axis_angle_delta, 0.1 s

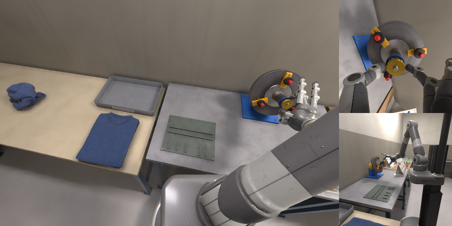R 482 -415 1117, 89 -19 -42, 36 -29 89, 54, tips 0 -40 176, 30 124 157, 0 37 178, -30 125 157. Base. Head 0 54. Camera 13 156 1694, 59 0 -81, 0 -100 0

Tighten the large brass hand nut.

position: 0.1 0.0 0.0; rotation: 0.99 -0.12 -0.06 0.2; gripper: 5.4; thumb: 0.0 0.0 0.0; index: 0.0 0.0 0.0; middle: 0.0 -0.1 0.0; ring: 0.0 -0.1 0.0
base: 0.0 0.0 0.0
